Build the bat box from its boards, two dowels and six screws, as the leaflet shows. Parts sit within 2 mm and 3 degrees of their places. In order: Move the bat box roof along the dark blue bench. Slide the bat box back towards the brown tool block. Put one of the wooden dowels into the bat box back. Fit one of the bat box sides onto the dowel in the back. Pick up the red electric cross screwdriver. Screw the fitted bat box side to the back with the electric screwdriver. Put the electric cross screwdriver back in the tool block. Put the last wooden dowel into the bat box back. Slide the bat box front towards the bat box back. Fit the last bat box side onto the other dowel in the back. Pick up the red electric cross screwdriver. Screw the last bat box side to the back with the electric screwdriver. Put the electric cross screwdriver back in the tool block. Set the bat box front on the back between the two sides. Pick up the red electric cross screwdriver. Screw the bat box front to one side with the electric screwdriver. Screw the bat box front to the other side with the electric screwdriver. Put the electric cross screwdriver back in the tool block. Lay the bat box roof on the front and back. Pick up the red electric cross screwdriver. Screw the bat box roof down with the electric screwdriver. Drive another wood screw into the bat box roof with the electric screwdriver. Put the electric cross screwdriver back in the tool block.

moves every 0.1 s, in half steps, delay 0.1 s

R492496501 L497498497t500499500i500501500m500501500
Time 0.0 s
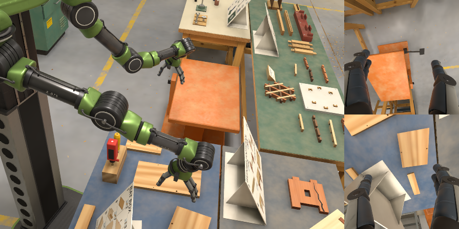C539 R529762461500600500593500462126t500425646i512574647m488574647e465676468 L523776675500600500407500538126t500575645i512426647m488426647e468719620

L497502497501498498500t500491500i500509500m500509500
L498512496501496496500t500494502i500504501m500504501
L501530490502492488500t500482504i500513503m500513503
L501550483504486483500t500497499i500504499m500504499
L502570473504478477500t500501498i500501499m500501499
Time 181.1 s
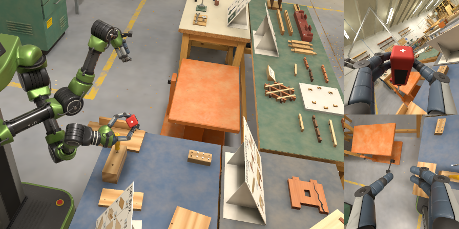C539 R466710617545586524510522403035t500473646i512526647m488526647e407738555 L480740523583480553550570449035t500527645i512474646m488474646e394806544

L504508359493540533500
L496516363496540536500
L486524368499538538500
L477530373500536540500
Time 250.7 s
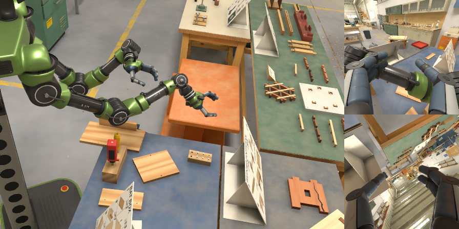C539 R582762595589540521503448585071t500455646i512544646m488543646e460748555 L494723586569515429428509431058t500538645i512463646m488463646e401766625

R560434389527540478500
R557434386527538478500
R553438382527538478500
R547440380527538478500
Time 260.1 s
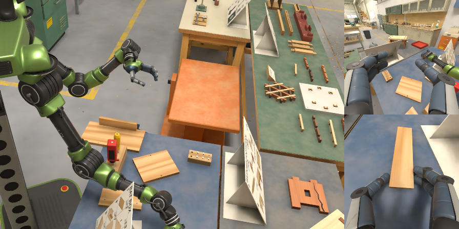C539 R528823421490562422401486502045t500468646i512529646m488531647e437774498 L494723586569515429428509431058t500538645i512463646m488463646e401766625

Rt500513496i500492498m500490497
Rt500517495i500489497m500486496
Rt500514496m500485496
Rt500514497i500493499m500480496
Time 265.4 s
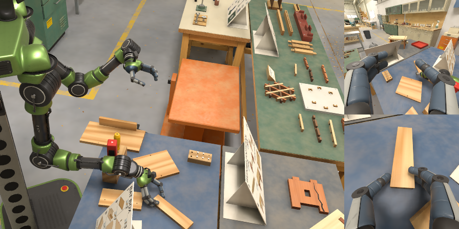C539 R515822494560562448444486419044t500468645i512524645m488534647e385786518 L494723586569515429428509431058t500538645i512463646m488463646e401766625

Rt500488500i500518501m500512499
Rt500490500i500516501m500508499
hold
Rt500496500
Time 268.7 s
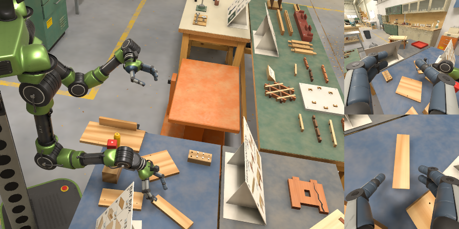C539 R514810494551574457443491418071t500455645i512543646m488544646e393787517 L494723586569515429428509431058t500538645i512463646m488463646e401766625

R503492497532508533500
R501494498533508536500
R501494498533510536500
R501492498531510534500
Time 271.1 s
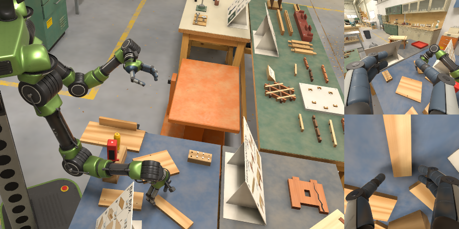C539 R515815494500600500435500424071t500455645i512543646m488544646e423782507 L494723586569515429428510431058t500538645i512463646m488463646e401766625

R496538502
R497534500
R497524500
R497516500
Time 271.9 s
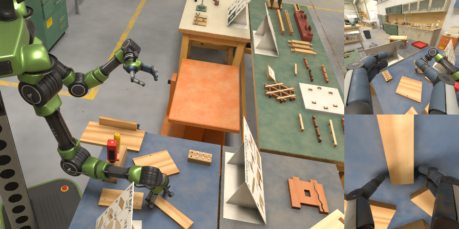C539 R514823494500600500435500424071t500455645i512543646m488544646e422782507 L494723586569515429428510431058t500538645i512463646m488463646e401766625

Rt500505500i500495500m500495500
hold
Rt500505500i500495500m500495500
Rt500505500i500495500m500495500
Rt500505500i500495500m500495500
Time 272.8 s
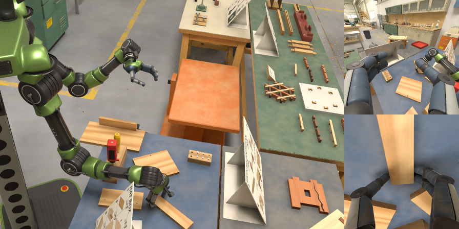C539 R514823494500600500435500424047t500467646i512532647m488532646e422782507 L494723586569515429428510431058t500538645i512463646m488463646e401766625

Rt500501500i500499500m500500501
Rt500513497i500490498m500491498
Rt500527490i500480494m500480494
Rt500536484i500471490m500472490
Rt500534485i500472491m500472491
Ri500470490m500470490
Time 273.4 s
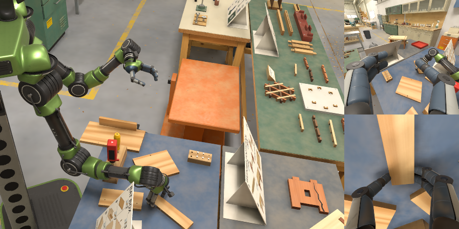C539 R514823494500600500435500424043t500471644i512531646m488531646e422782508 L494723586569515429428509431058t500538645i512463646m488463646e401766625

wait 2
R499492502
R499484502
R499466502
R499450507500500497500
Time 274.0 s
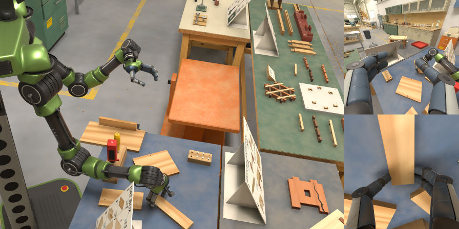C539 R514821494500600500435500424043t500471644i512531646m488531646e422782507 L494723586569515429428510431058t500538645i512463646m488463646e401766625

R503430515501496490500
R504418529501492483500
R505408544504486474500
R505404556504482467500
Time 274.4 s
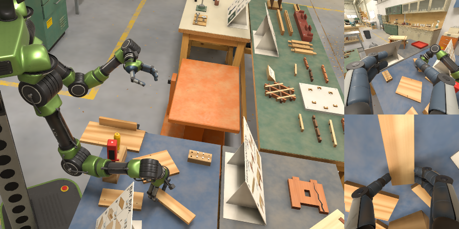C539 R515810497508600501438506422043t500471644i512531646m488531646e422782508 L494723586569515429428509431058t500538645i512463646m488463646e401766625

R498400564505478463500
R493400567507476458500
R489398569508476457500
R486396569506478455500
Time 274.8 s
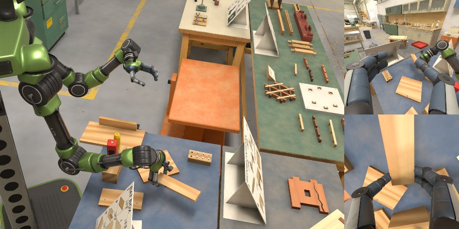C539 R516794508529596507451521415043t500471644i512531646m488531646e417784510 L494723586569515429428509431058t500538645i512463646m488463646e401766625

R483394572506478455500
R483394575506478455500
R485396576506478455500
R486400575505478457500
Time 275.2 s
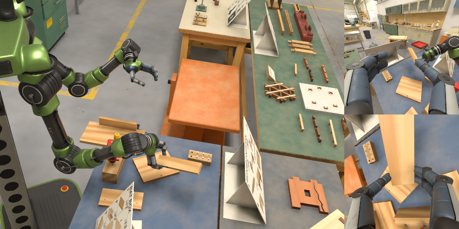C539 R514777520550585515468534411043t500471644i512531646m488531646e412785512 L494723586569515429428510431058t500538645i512463646m488463646e401766625

R486412566505480460500
R486424556504482464500
R489446541503486471500
R492464528501490480500
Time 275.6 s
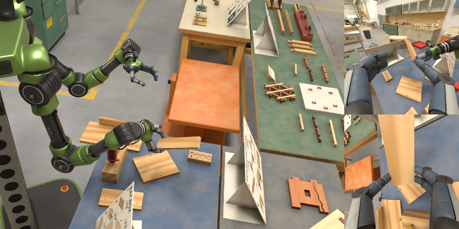C539 R513764530564573522485541410043t500471644i512531646m488531646e409785514 L494723586569515429428509431058t500538645i512463646m488463646e401766625

R494480513
R496490507
R497494503501500498500
hold
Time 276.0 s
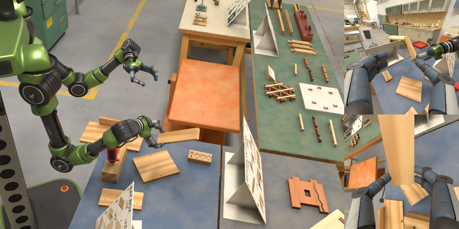C539 R512761532567570524489541410043t500471644i512531646m488531646e408786514 L494723586569515429428509431058t500538645i512463646m488463646e401766625

R497498500
hold
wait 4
B497500499
B488499496
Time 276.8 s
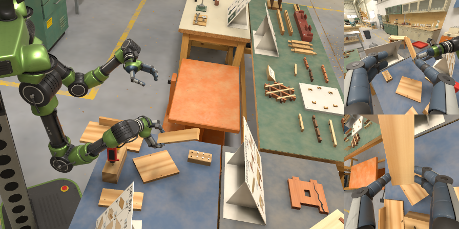C539 R512761531567570524489542410043t500471644i512531646m488531646e408786514 L494723586569515429428509431058t500538645i512463646m488463646e401766625

R494498500t500532487 B475498491
B461497486
B450496481
B441495478
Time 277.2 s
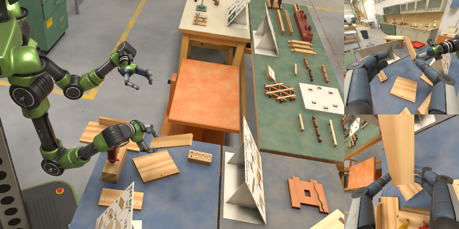C539 R499762518568570522485542410043t500471644i512531646m488531646e394786505 L483723573566515427425509434058t500538645i512463646m488463646e391766615

B436495476
B433495476
B435495476
B439495477
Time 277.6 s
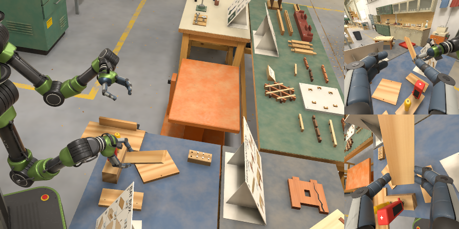C539 R473761494569570517479542412043t500471644i512531646m488531646e368786488 L460723550561515422421510439058t500538645i512463646m488463646e372766599

B446496480
B454496483
B466497488
B480498492
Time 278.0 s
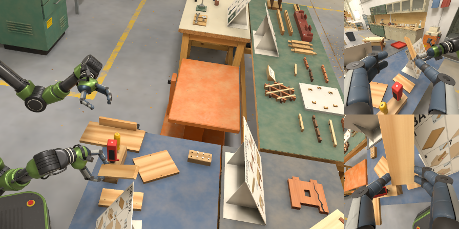C539 R452761477570570514475542413043t500471644i512531646m488531646e348786477 L443723534557515420418510443058t500538645i512463646m488463646e358766587

hold
hold
hold
hold
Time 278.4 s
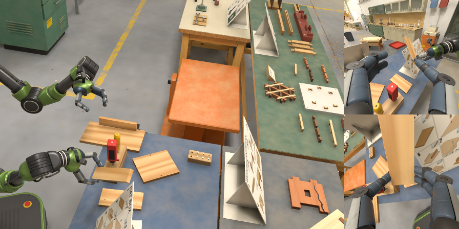C539 R452762476570570513474542413043t500471644i512531646m488531646e346786476 L443724533557515419418509444058t500538645i512463646m488463646e357766586

hold
hold
hold
hold
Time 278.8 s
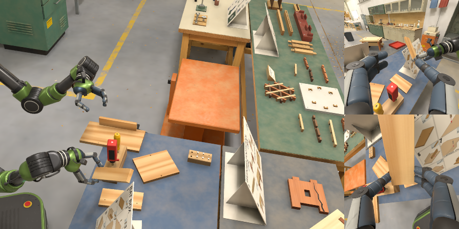C539 R451761476570570513474542413043t500471644i512531646m488531646e346786476 L441723533557515419418510444058t500538645i512463646m488463646e356766586

hold
hold
hold
hold
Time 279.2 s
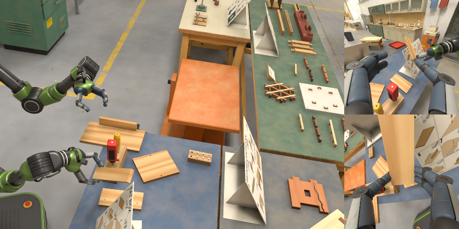C539 R451762476570570513474542413043t500471644i512531646m488531646e346786476 L442723533557515419418509444058t500538645i512463646m488463646e356766586

hold
R495498509499496502500 L495504506500498503500t500495500i500505500m500505500
R492500519500492503500 L492512512499496507500
R485500540501484508500 L485528524497492516500t500495500
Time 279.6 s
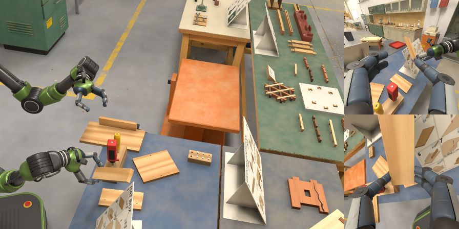C539 R451762477569571514476541412043t500471644i512531646m488531646e346786475 L442724533557516420418508443052t500535645i512466646m488466646e356767586

R478498557504476514500 L477542536496488523500t500495500i500505500m500505500
R471492578506466518500 L470556548494484532500t500496500
R468486591509460521500 L466568555493482539500t500499500i500501500m500501500
R466476599510456522500 L464572558492480543500t500492498i500506499m500506499
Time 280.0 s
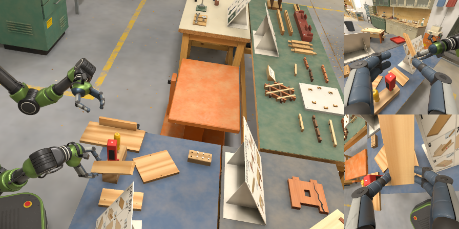C539 R447761488559576527486542410043t500471644i512531646m488531646e350785475 L438732540561523424423494437044t500531645i512470646m488470646e349772588

R465466604513456522500 L464572558494480545500t500498500i500502500m500502500
R460462605511454518500 L465570557494480545500t500493499i500505500m500505500
R456466604511454512500 L466568555494480545500t500502501i500500501m500500501
R450484602506452502500 L466566552492480546500
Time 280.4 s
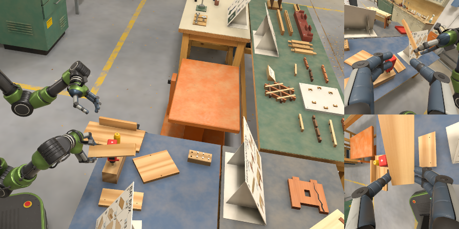C539 R441756505542579544503547412043t500471644i512531646m488531646e359783476 L433744549562535430434473429035t500526644i512474646m488474646e339777591

R444508597502452494500 L467564551491480545500
R438538589496454486500 L469562549491482545500i500499500m500499500
R432562584494456482500 L471560546491482545500
R429580581494458482500 L471558544491482545500
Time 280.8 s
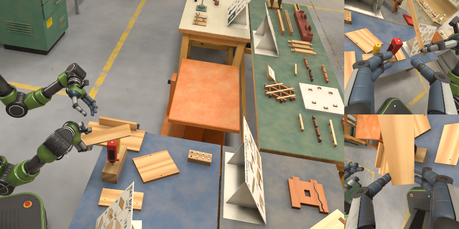C539 R431761520534578553528545415043t500471644i512531646m488531646e355784479 L428755557558547434451455425039t500529645i512472647m488472647e331780592

R427592580496460486500 L472556542491482545500
R429596581500462494500 L474556543491480545500
R430596585502466504500 L475556542491482545500
R436592590504472514500 L475558542491482545500
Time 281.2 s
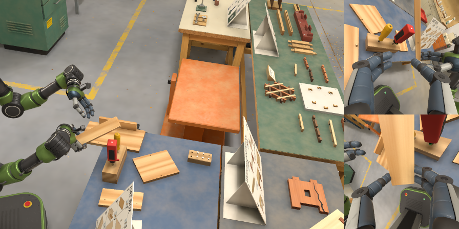C539 R420776534525577558548542423043t500471644i512531646m488531646e341786481 L424765564552557437473441424039t500529645i512472647m488472647e325782592

R443586596505476525500 L475556542491482545500
R454576597507484535500 L474558543492480546500
R464562598506488542500 L472558542492480546500
R473546590505494544500 L471554541493482542500
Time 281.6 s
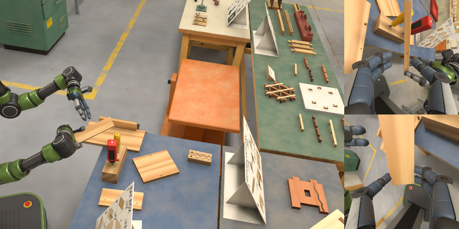C539 R411789549506578562548553430043t500471644i512531646m488531646e339786482 L419774571543566438497433426039t500529645i512472647m488472647e321783593

R481530578505498541500t500532488i500469489m500469489 L472548536495484537500
R486518559504500532500 L475538529498488527500
R493508539503502521500 L482526521499492520500
R496504520 L488514511
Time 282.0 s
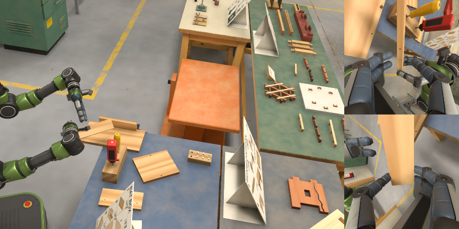C539 R408794561489577563537562431043t500471644i512531646m488531646e343786484 L415782576535571439514432428039t500529645i512472647m488472647e318784593

R496500507502500504500
hold
hold
hold
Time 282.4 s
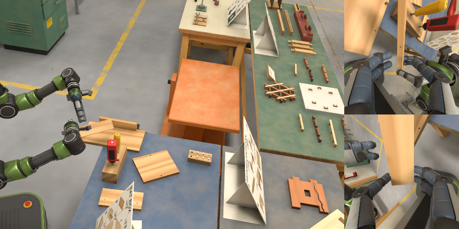C539 R408794562488576564536563431043t500471644i512531646m488531646e343786484 L415782577534572439516432428039t500529645i512472647m488472647e318784593

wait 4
R500498497 L500498497
hold
hold
L498500499
hold
hold
L500504494
L503512490499498502500
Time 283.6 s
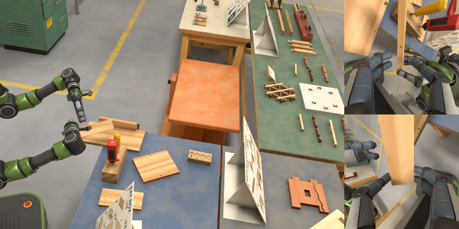C539 R408794561488576564536563431043t500471644i512531646m488531646e343786484 L415783577534572439516432428039t500529645i512472647m488472647e318784593

L507524480500496503500
L512532473499496504500
L513536469499496504500
L512534471
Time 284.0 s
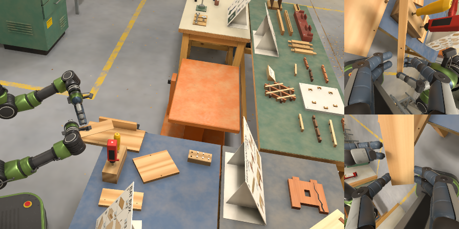C539 R408794561488576564536563431043t500471644i512531646m488531646e344786484 L417787574534572440519432429039t500529645i512472647m488472647e317784592

L509526477500498503500
L506516484
L502508491
hold
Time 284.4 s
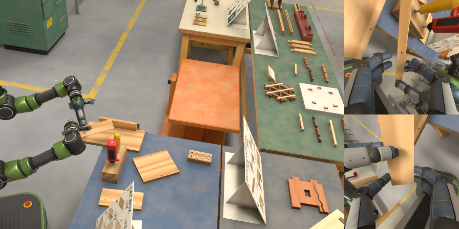C539 R408794561488576564536563431043t500471644i512531646m488531646e343786484 L418791570533573440520432429039t500529645i512472647m488472647e317784591

hold
hold
Lt500496500i500504500m500504500
Li500505500m500505500
Lt500496500i500505500m500505500
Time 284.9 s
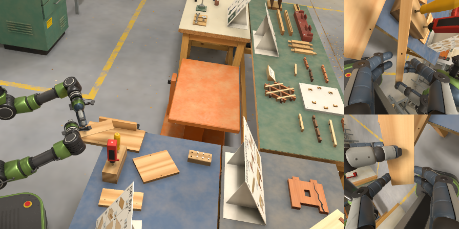C539 R408794561488576564536563431043t500471644i512531646m488531646e343786484 L418791570533573440521432429034t500526645i512475647m488475647e317784591

Lt500496500i500505500m500505500
Lt500496500i500505500m500505500
Lt500496500i500505500m500505500
Lt500496500i500505500m500505500
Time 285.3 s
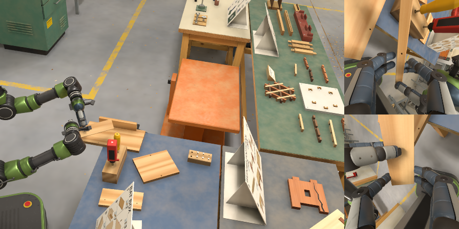C539 R408794561488576564536563431043t500471644i512531646m488531646e343786484 L418791570533573440521432429023t500521645i512481647m488481647e317784591

Lt500496500i500505500m500505500
Lt500496500i500505500m500505500
Lt500496500i500505500m500505500
Lt500496500i500505500m500505500
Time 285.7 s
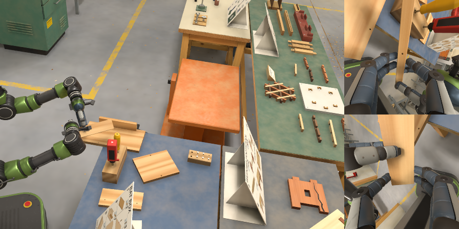C539 R408794561488576564536563431043t500471644i512531646m488531646e343786484 L418791570533573440521432429014t500517645i512486647m488486647e317784591

Lt500495498i500504498m500505498
Lt500482491i500514493m500515493
Lt500471483i500523488m500524488
Lt500469481i500526487m500526486
Li500526487m500526486
